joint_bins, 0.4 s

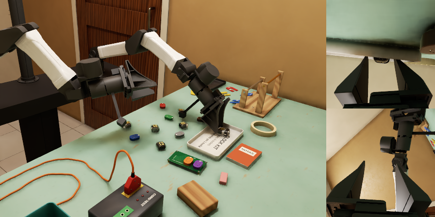R joints 34 53 85 -59 64 -43, 598 118 187, 48 86 16, -53 44 -72, 60. L joints -3 71 43 12 90 13, 750 322 21, 81 3 -59, -17 97 -18, 50. Camera 1176 -514 546, -57 69 -45, 75 66 6

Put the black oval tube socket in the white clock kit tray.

128 128 128 128 128 128 204 128 115 130 148 128 128 168
